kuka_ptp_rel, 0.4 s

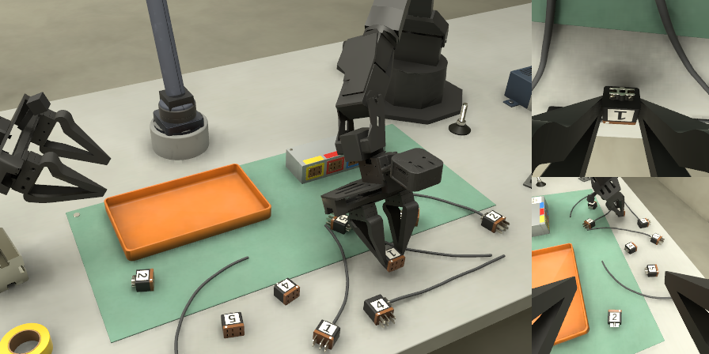R joints 34 -27 141 62 30 97, 287 -208 185, 33 76 -56, 93 -35 7, 66. L joints 53 26 96 -34 44 73, 427 121 30, 49 0 -87, 2 100 1, 24. Camera 853 -314 577, -70 40 -59, 49 87 0

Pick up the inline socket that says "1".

L: PTP_REL {A1 9.27, A2 -1.58, A3 -6.55, A4 1.06, A5 11.82, A6 6.57}
L: GRIP(20.1)
